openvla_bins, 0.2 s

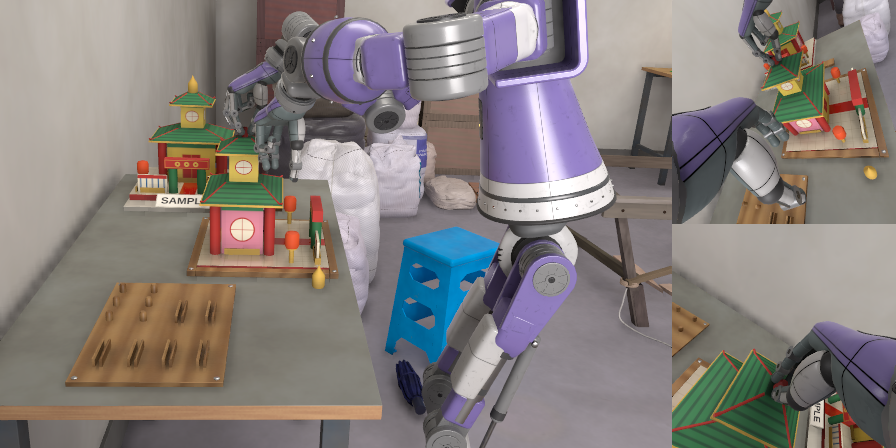R -184 -196 1446, -8 95 31, -100 -6 -7, 4, tips 15 37 124, 24 55 126, 6 58 125, -10 43 56. L -94 -97 1223, -5 94 34, 57 30 -77, 64, tips 15 -7 124, 24 -86 126, 7 -86 125, -10 -40 66. Base. Camera 1346, 5 -94 -33

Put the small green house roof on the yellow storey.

128 128 128 128 128 128 26 128 122 129 129 133 129 128 132 129 128 128 128 128 128 128 128 128 128 169 128 128 128 128 128 128 128 128 128 128 128 128 128 128 128
